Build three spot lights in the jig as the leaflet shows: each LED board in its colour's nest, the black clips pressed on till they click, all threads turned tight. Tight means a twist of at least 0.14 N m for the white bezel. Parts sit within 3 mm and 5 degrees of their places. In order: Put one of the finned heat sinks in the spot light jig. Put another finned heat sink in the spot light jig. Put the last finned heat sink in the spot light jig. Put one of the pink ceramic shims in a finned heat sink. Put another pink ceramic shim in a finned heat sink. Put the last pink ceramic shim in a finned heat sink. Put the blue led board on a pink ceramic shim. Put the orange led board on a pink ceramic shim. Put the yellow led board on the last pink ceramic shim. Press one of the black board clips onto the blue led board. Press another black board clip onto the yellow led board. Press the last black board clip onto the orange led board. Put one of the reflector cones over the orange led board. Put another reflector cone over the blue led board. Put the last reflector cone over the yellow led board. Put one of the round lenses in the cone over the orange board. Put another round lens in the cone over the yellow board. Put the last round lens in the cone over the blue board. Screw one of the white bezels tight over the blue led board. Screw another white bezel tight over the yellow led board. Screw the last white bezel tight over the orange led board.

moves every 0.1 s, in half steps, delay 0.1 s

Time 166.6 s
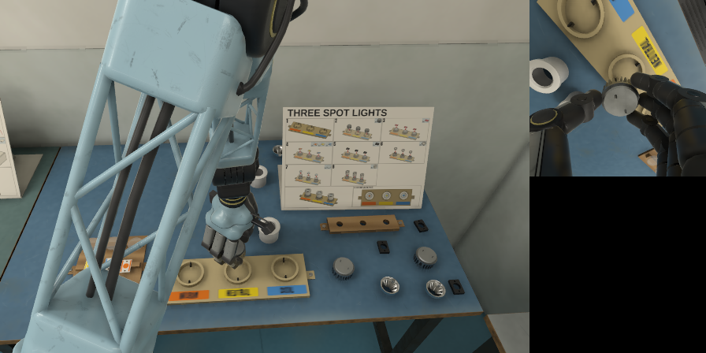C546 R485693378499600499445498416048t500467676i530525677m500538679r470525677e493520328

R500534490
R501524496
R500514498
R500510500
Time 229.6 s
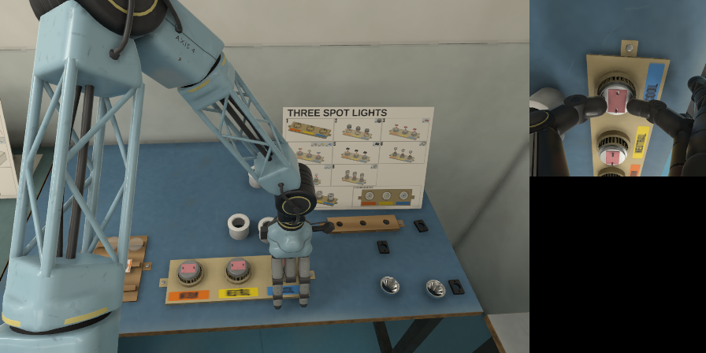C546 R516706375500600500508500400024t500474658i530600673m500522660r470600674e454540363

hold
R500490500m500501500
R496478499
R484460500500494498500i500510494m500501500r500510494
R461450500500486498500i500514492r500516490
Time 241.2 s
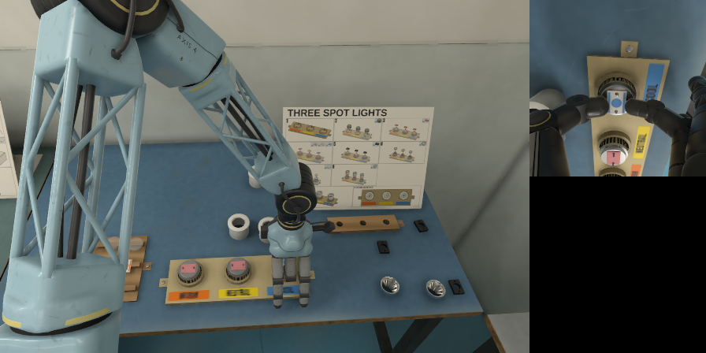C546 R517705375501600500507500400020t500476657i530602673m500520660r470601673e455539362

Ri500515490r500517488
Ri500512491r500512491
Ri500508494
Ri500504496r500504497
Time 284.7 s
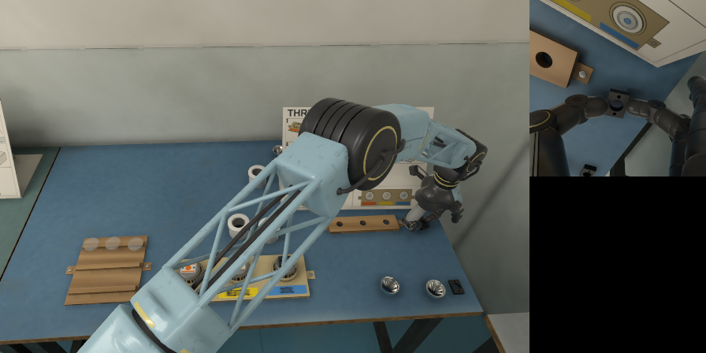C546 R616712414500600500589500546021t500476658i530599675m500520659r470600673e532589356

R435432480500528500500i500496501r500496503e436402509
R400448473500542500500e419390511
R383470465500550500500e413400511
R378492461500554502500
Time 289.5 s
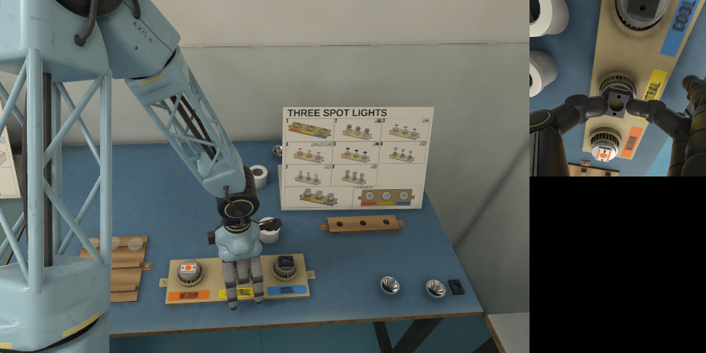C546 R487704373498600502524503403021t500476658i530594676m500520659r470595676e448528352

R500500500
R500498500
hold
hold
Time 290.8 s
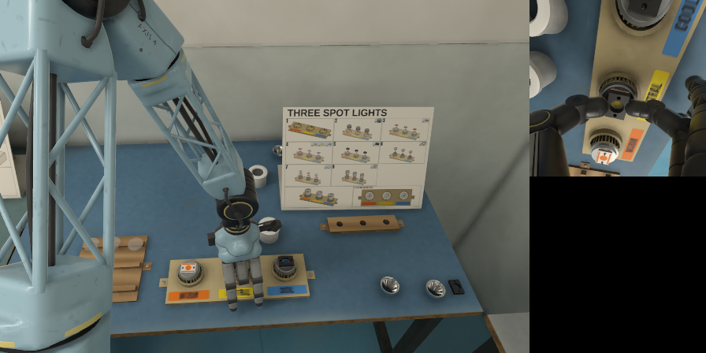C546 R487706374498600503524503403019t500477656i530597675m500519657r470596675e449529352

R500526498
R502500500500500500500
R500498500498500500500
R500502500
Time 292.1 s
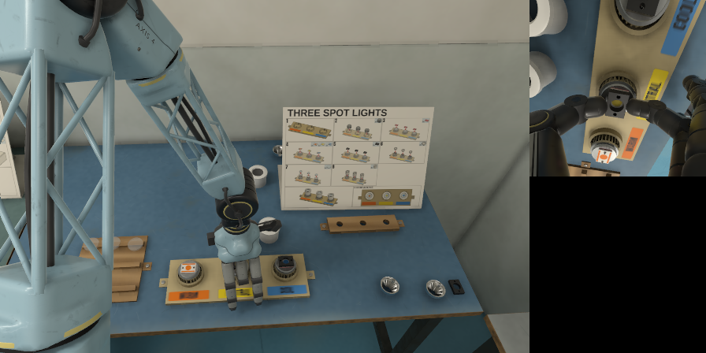C546 R487705373499600503523503403022t500475657i530595676m500521659r470595676e449529352

Rt500497500m500501500
Rt500495501i500508496m500505500r500509496
Rt500494501i500519490m500507501r500517491
Rt500497501i500520488m500505501r500517491
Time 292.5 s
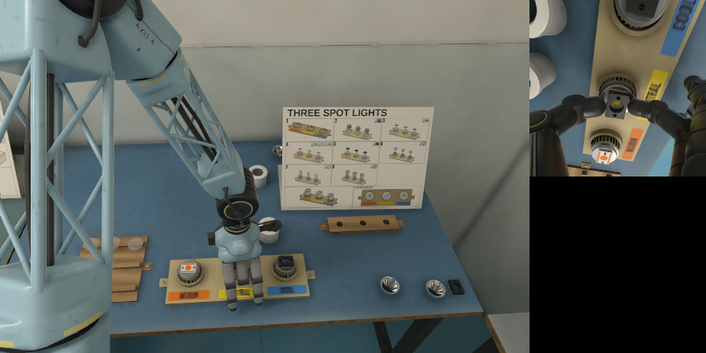C546 R487705373499600502523503403028t500472657i530599674m500524659r470599674e448529352

Ri500516489r500516489
Rt500501500i500511492r500514489
R498498500t500500501i500509492m500501500r500511491
R498492500500498500500t500496500i500506495m500504500r500508494
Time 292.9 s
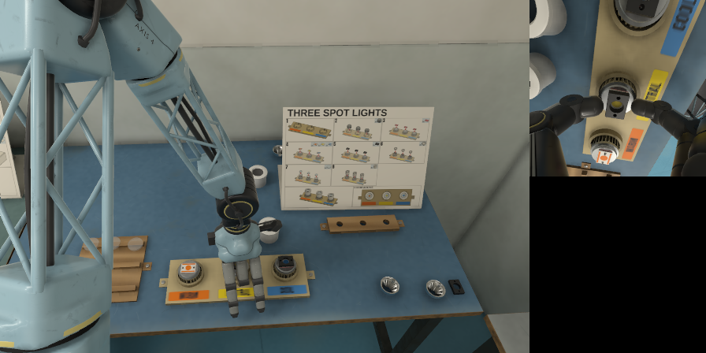C546 R487705373499600502523502403034t500470658i530619661m500527660r470619662e448529352

R502482499500496500500i500504497m500505500
R521468497500488500500
R546460497500476500500
R577470497500456500500
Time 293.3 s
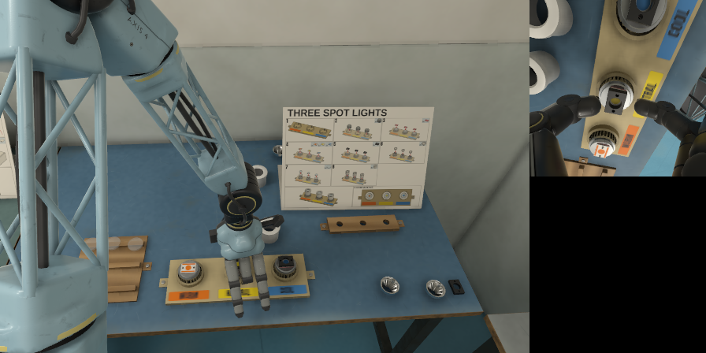C546 R489700373499600502529503404042t500466658i530625657m500532660r470625657e447527350

R602486495500440498500
R615498494500432498500
R615498492500430498500
R613498493500430498500
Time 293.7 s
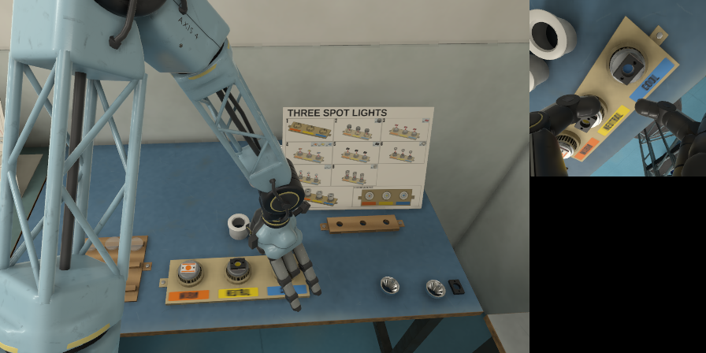C546 R510698372498600502566503425042t500466658i530625657m500532660r470625657e461525347

R615500494502428499500
R619500493503428497500
R624500492501426496500
R628498493501422496500
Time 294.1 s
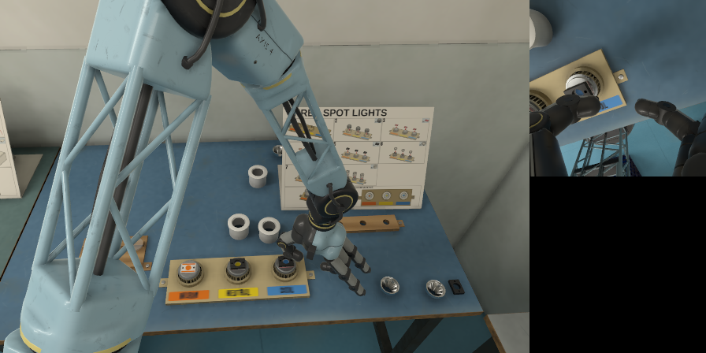C546 R534698371499600502595502469042t500466658i530625657m500532660r470625657e480528345

R632500492500418498500
R636498491500418498500
R636500491501418496500
R636498493503416497500
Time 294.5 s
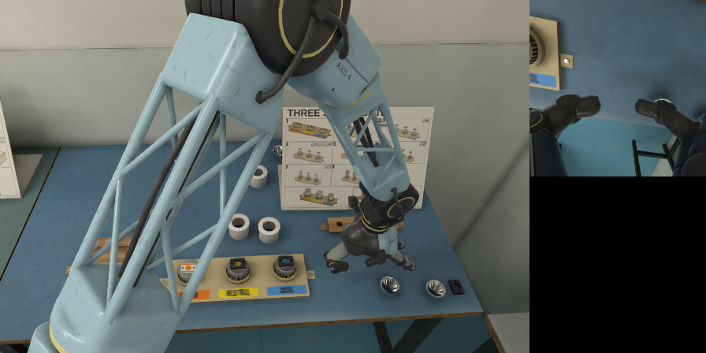C546 R561697369499600501596501527042t500466658i530625657m500532660r470625657e500533340

R636500491503416497500
R638498491501418496500
R636500491501418496500
R636500491501416496500
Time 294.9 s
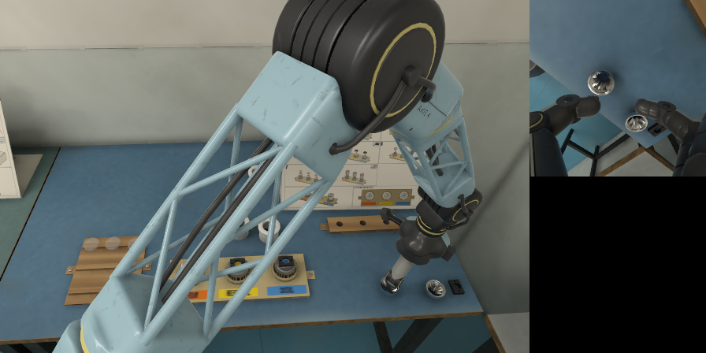C546 R590697368499600501563499577042t500466658i530625657m500532660r470625657e520540331

R636506491501416496500
R634512492500418498500
R609534494500434498500
R578556495502454499500
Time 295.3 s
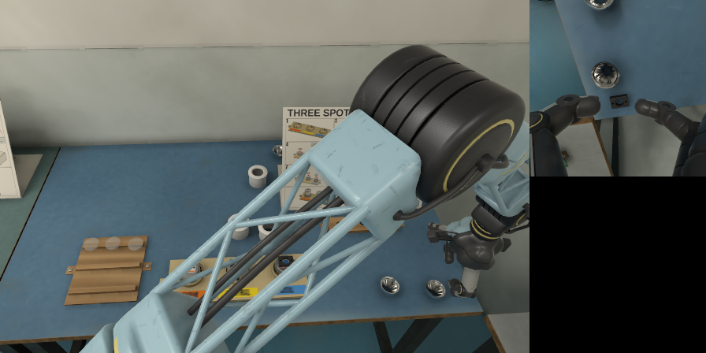C546 R617699366499600501509499600043t500466658i530625657m500532660r470625657e539553322

R537562499503476497500
R512552501
R500534502
R496520501500500498500
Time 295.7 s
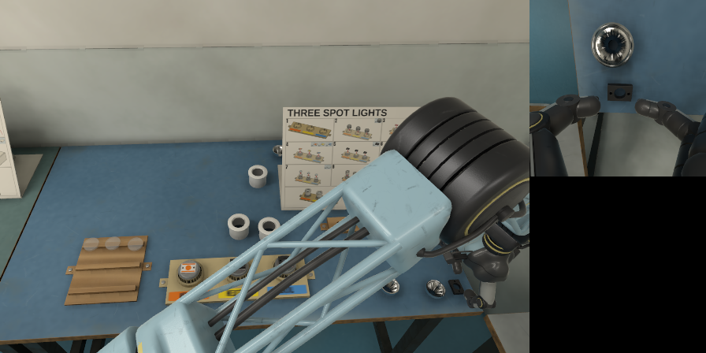C546 R625711365499600502493498600043t500466658i530625657m500532660r470625657e549566320

R498510500
R498502500
hold
hold
hold
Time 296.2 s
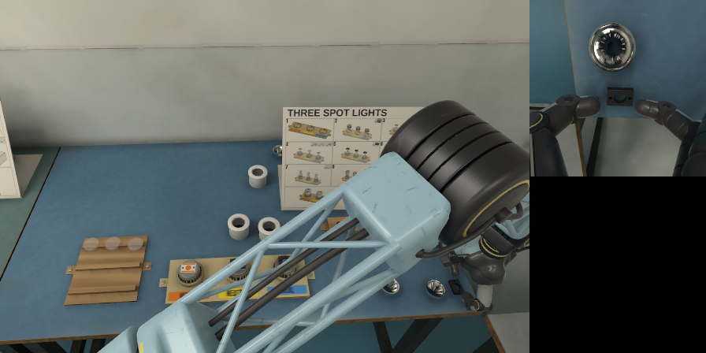C546 R625712365500600502493498600043t500466658i530625657m500532660r470625657e549567320

hold
R500500502
R499504504
R499508506
R499510504
R500510502
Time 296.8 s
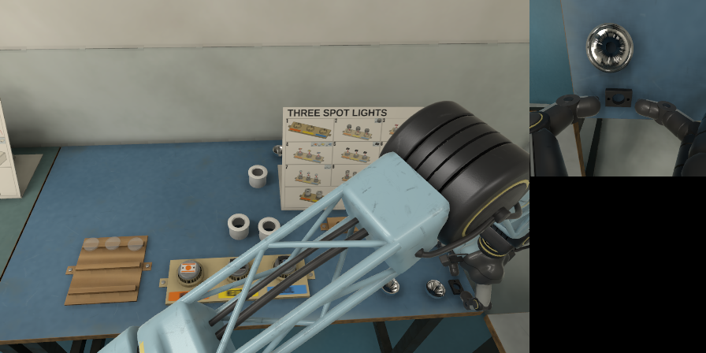C546 R625713366500600502493498600043t500466658i530625657m500532660r470625657e549568321

R498512500
R498512500
R500510500
R500508500
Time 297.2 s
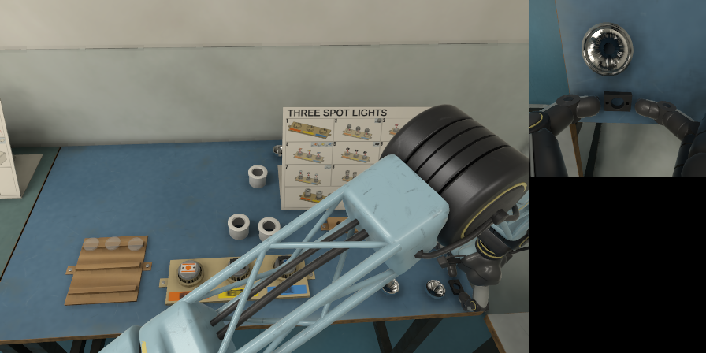C546 R624716366500600502493498600043t500466658i530624657m500532660r470625657e550569321

R500508500
R500500500
hold
Rt500499501
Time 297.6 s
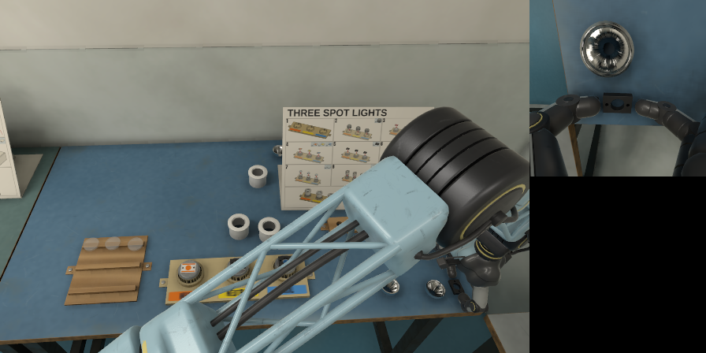C546 R625716366500600502493498600043t500466657i530625657m500532660r470625657e550570322

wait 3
Rt500502501m500499500
R498500500t500506500m500496500
Rm500495500
Rt500505500m500495500
Rt500503500m500495500
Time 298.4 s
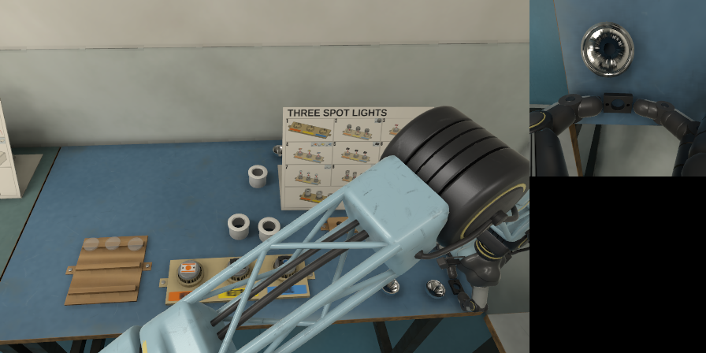C546 R624716366500600502493498600036t500469658i530625657m500529660r470625657e550570322

Rt500498500m500499500
Rt500500499i500499501m500497499r500499501
R500502500t500502498i500496504m500495497r500496504
Rt500504498i500492507m500493497r500492507
Ri500491507r500491507
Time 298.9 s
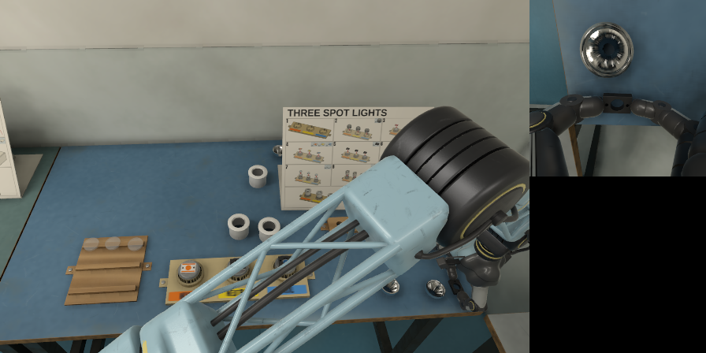C546 R624717366500600502493498600032t500470657i530622659m500526659r470622659e550570322

Rt500504499i500492506m500493498r500492506
R500502500i500492506r500492506
Rt500505499i500492506r500492506
Rm500493498r500492505
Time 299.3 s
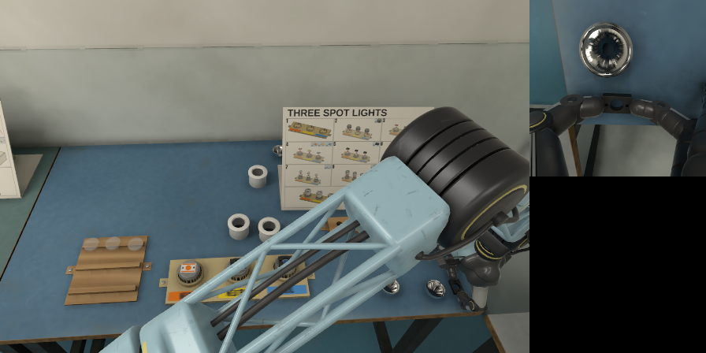C546 R624716367500600503493497600031t500471657i530616665m500525659r470615665e550570321

Ri500492506r500492505
Rr500492505
Ri500494504r500492505
hold
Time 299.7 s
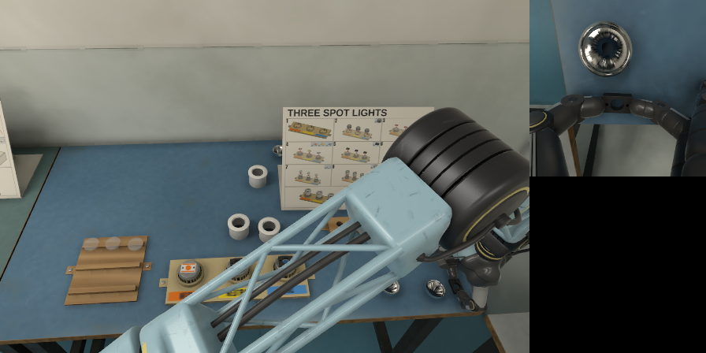C546 R625716367500600504493496600031t500471657i530613667m500526660r470612667e550569321

R499504498496500501500
Rt500505498i500494504r500492505
Ri500493504r500492505
R499498496
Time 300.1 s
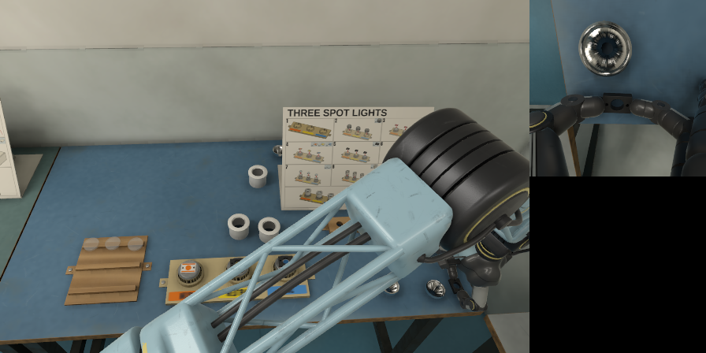C546 R625716367500600504492496600031t500471657i530612667m500526660r470611668e550569320

R499486496i500493505r500492505
R499460498i500492505r500492505
R496432501r500493504
R470412503498492500500i500499500r500495503
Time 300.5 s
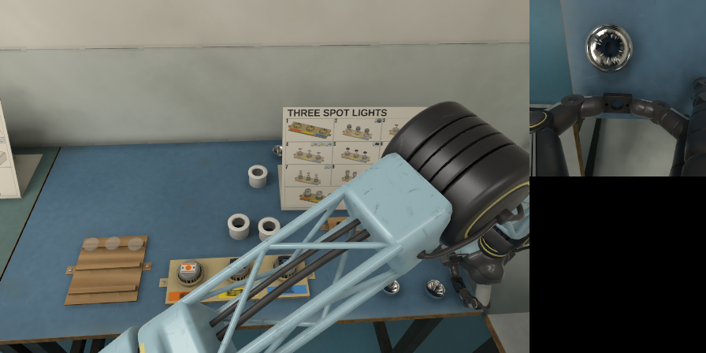C546 R625711366500600503493497600031t500471657i530604672m500526660r470603673e549567320

R434412502498482500500i500499500
R398436503498472500500i500497501r500498501
R373466505498466500500
R363492505498464501500i500495502
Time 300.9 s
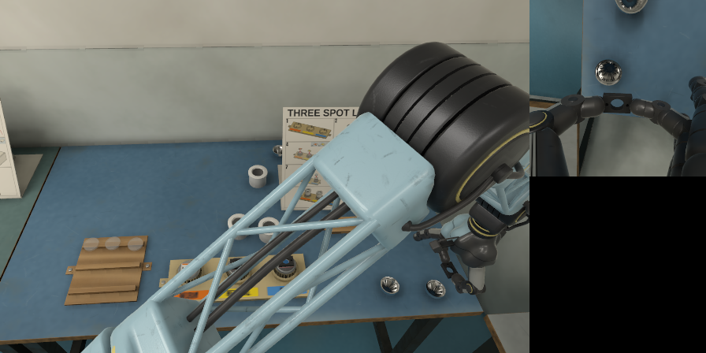C546 R609696367501600502478498598031t500471657i530601674m500526660r470599675e539550318

R361498504498462501500i500495502r500499500
R361500504500462502500
R361500504500464502500
R360500506500464502500i500498501r500498501
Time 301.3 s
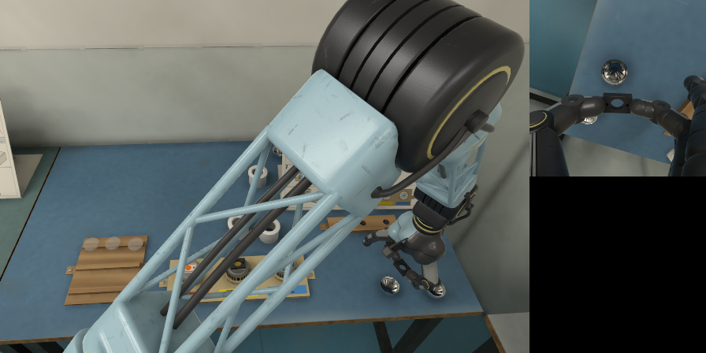C546 R581695368500600502453499588031t500471657i530596676m500526660r470597675e528537317

R360500506498462500500
R361500504498462500500
R361500504498464501500
R361500504500464502500
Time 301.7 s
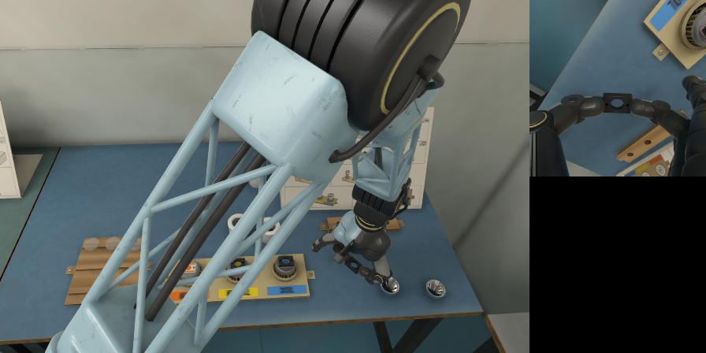C546 R552695369501600501431500573031t500471657i530595676m500526660r470596676e516528319

R361500504500464502500
R361500504500464502500
R363500505498464501500
R361500504498464501500
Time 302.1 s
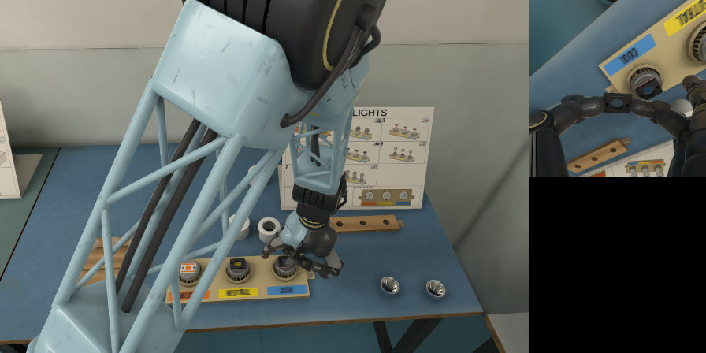C546 R523695369500600501415500553031t500471657i530594676m500526660r470596676e504522322

R361500504500462500500
R361500504500462500500
R361500504500464502500
R360500506500464502500
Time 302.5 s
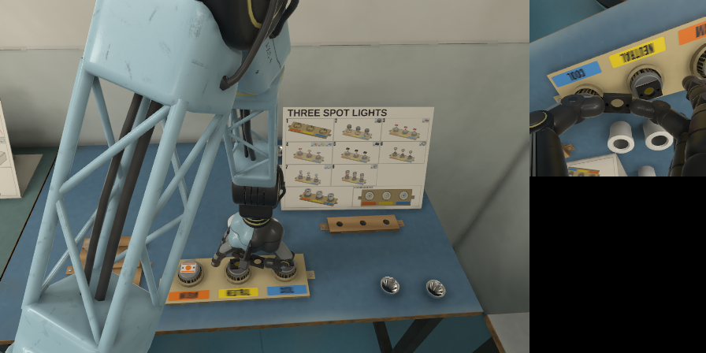C546 R495695370501600501404501528031t500471657i530594676m500526660r470596676e489518327

R363500505498464501500
R373502503498466501500
R388506503500470502500
R413514503500478502500
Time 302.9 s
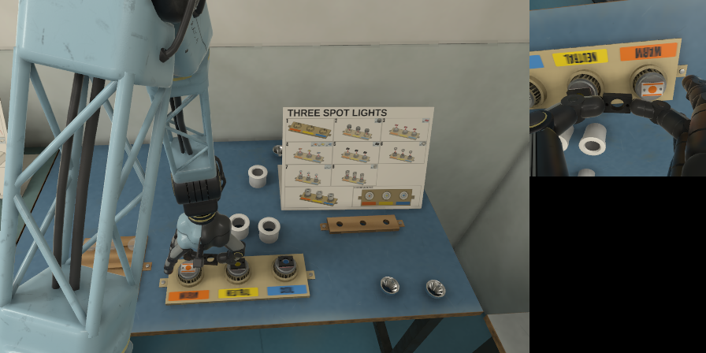C546 R468696371501600500400501503031t500471657i530594676m500526660r470596676e474517332

R435522502500484502500
R465526501
R486524499500496500500
R498518500
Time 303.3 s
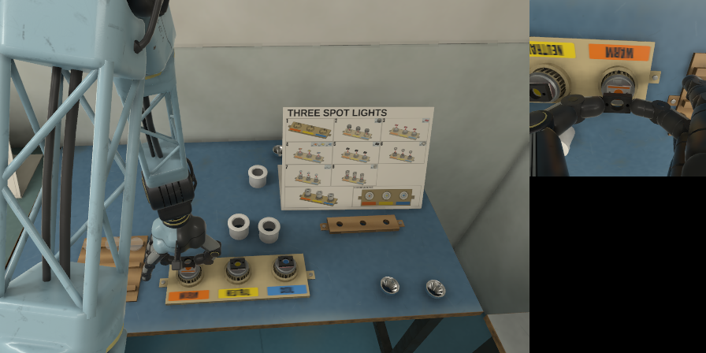C546 R456700371500600500400500494031t500471657i530594676m500526660r470596676e465519339

R500512502
R500508500
hold
hold
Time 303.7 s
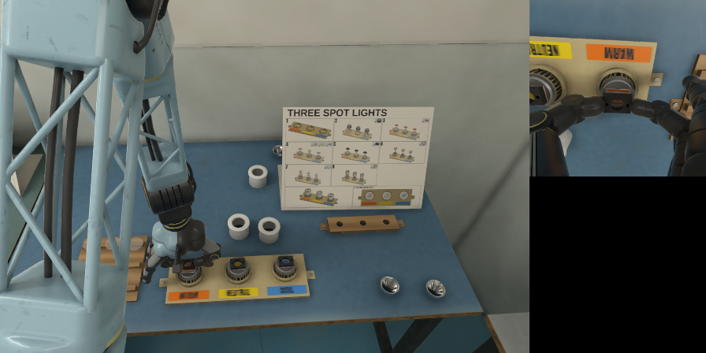C546 R456702371500600500400500493031t500471657i530594676m500526660r470596676e463521342

hold
hold
R500500498501500502500
R500502498503500503500
R502504499
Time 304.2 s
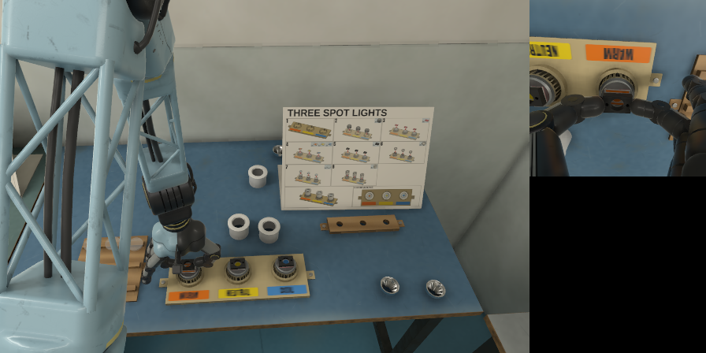C546 R456702371500600500400500493031t500471657i530594676m500526660r470596676e464521342

R500506500
R500506500
R502506500
R502508500
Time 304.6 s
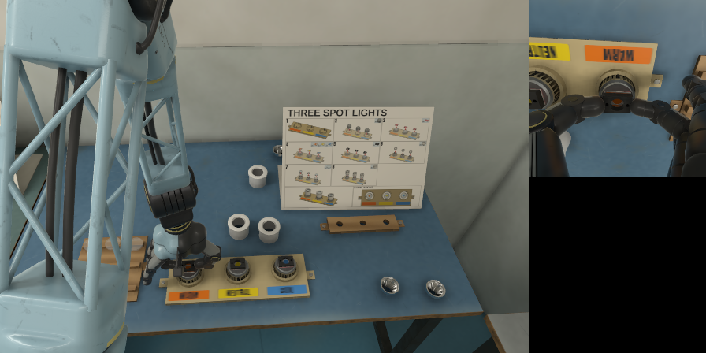C546 R456704371499600501400499493031t500471657i530594676m500526660r470596676e464522342

R500510500
hold
R500498500
hold
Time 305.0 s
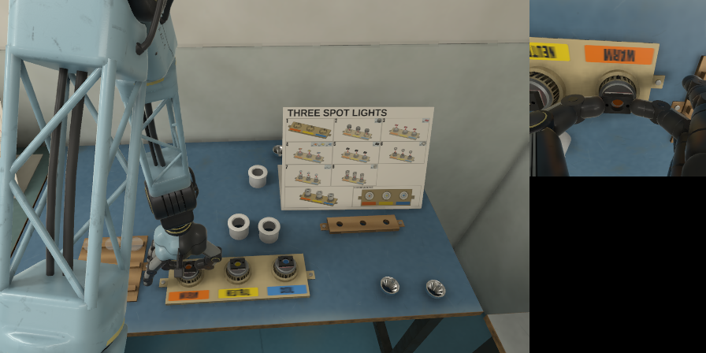C546 R456705371499600501400499493031t500471657i530594676m500526659r470596676e463523344

hold
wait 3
R500502500t500507497i500503498m500488495r500502499
R500506500t500512495i500505498m500480491r500504498
R498512500t500515494i500503499m500476488r500502499
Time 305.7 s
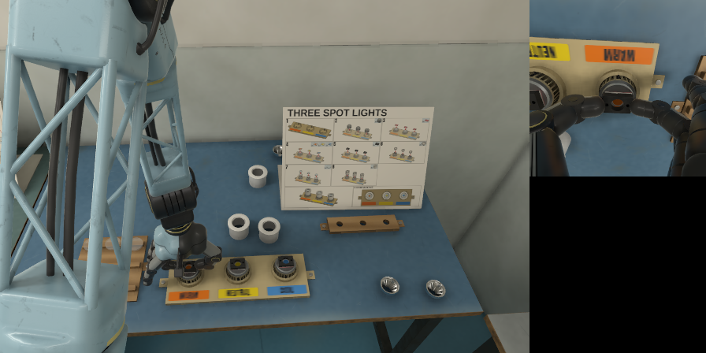C546 R456704371499600501400499493030t500472657i530595676m500525659r470596676e464523343

R498514500t500515494i500500501r500499500
R500518500i500497501
R500522500i500497501r500498501
R500524498
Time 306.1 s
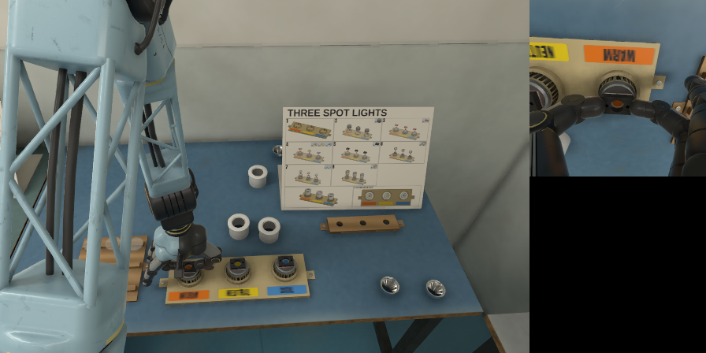C546 R456705371499600501400500493030t500472656i530596676m500525658r470596676e463523345

R499526498
R500500502
R500498500
hold
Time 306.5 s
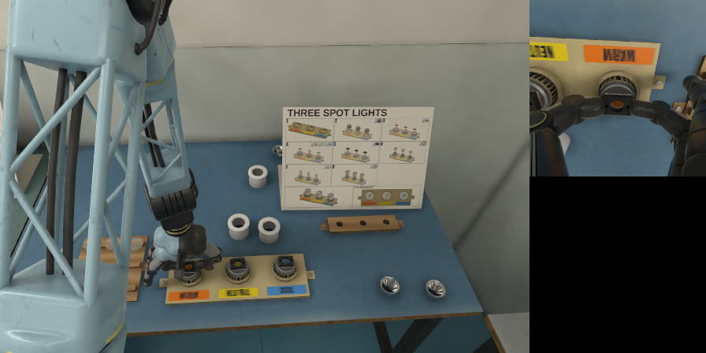C546 R456705372499600501400500493029t500472656i530595676m500525658r470596676e463523345

hold
hold
hold
hold
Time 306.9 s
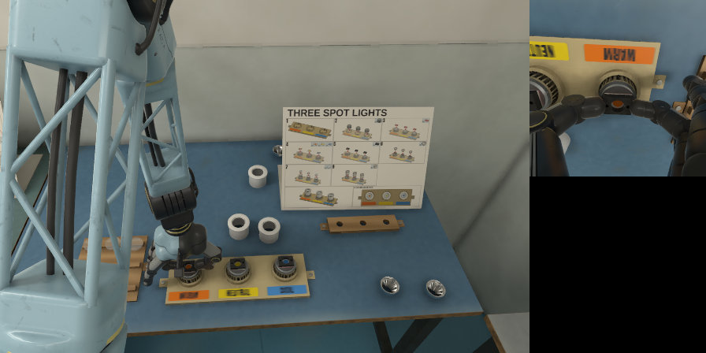C546 R456705371500600501400500493029t500472656i530595676m500525658r470596676e463523344

hold
R499502498500502502500t500507497m500487495
R499500498t500500499m500499500
R500500498t500499500m500500501
hold
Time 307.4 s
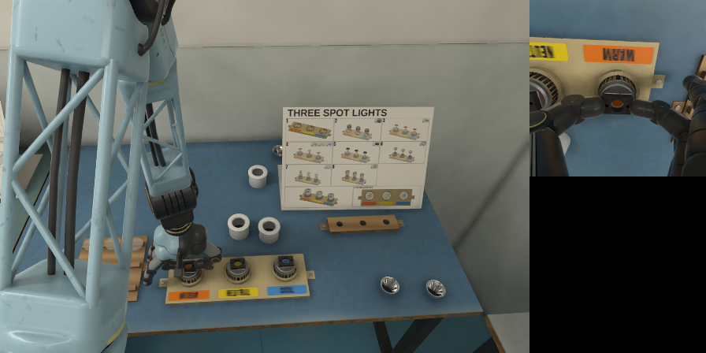C546 R456705371499600501400499494031t500471656i530595676m500526658r470596676e464523344

Rt500499500m500500499
Rm500501499
Rt500495500i500502499m500504499r500502499
Rt500494502i500515492m500505501r500515492
Rt500494502i500520489m500505502r500522487
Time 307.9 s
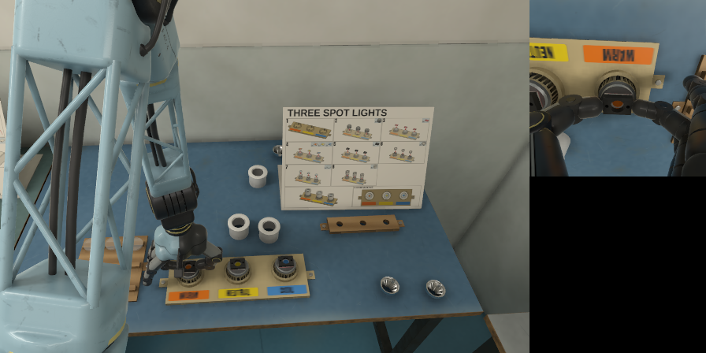C546 R456705371499600501400499494037t500468656i530596676m500529658r470597676e464523344

Rt500498501i500520488r500522486
Ri500515489m500501501r500512491
Ri500510492r500507494
R500498500t500498502i500507494m500503502r500505496
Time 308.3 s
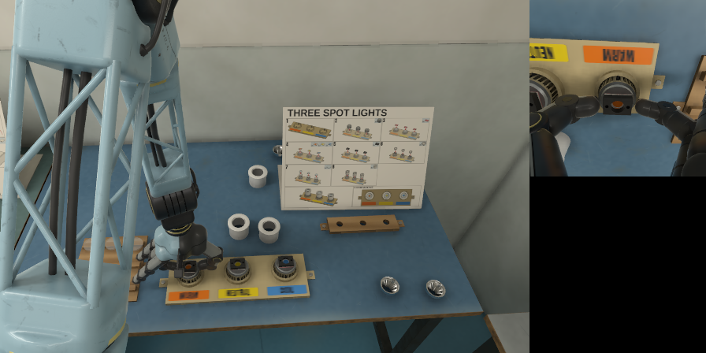C546 R456705371499600501400499494044t500465657i530619662m500533660r470618663e464523344

R500490500r500505496
R501482502r500505496
R504476517500498500500m500501500r500503497
R507476539
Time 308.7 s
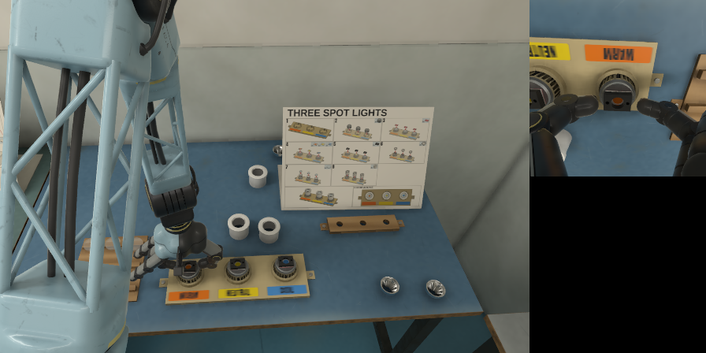C546 R456703371499600501400499494049t500463659i530624657m500535662r470623659e465522342

R512484569
R516494593
R518500610
R517502614
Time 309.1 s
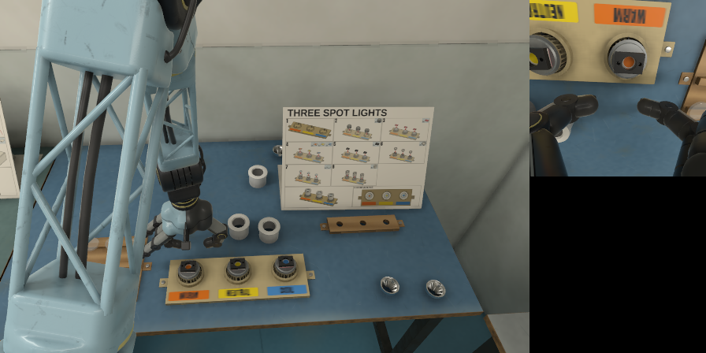C546 R459700387499600501400499493049t500463660i530624657m500535662r470625657e471523342

R517502614
R519502612
R519502612500500498500
R519504614
